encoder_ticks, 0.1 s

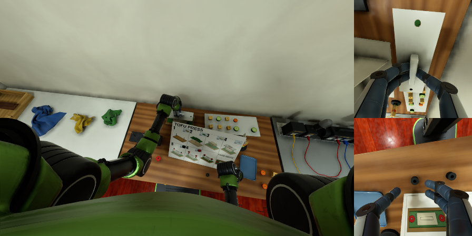R joints 0 -38 116 -40 -83 -79, 199 -293 62, 0 0 -100, 9 100 0, 49, tips 0 -34 145, 12 32 146, -12 32 147. L joints -16 11 86 5 -57 -166, 579 37 137, -5 -24 -97, 99 -10 -2, 8, tips 0 13 144, 12 -13 146, -12 -12 146. Torso joints 829. Base. Camera 97 6 956, 47 5 -88, 10 -99 0
2053,1611,3372,1591,1098,1154,49,0,-34,145,12,32,146,-12,32,147,1870,2176,3025,2108,1403,156,8,0,13,144,12,-13,146,-12,-12,146,829,0,0,2048

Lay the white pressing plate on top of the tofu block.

2052,1609,3373,1591,1098,1155,49,0,-34,145,12,32,146,-12,32,147,1864,2193,2992,2104,1419,161,0,0,-3,137,12,2,139,-12,4,139,829,0,0,2048
